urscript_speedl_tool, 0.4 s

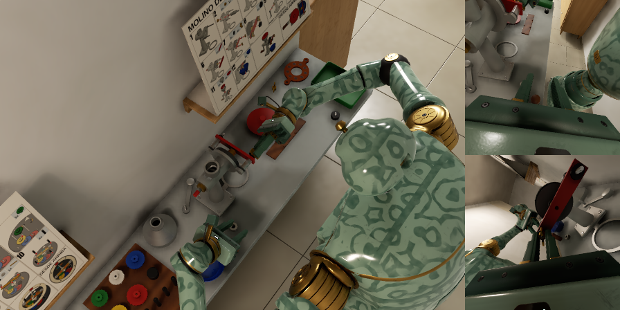R -24 1366 738, -61 -1 -80, -51 77 38, 13. L -81 1381 518, 50 61 62, 78 0 -63, 37. Base. Camera 2315, -6 88 47, 100 7 0

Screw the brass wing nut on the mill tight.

speedl(in_tool([0.000, -0.001, 0.000, 0.00, 0.02, 2.07]), a=5) # right
rq_move(255) # right
speedl(in_tool([0.000, 0.000, 0.000, 0.00, 0.00, 0.00]), a=5) # left
rq_move(170) # left
set_base([0.000, 0.000, 0.000])
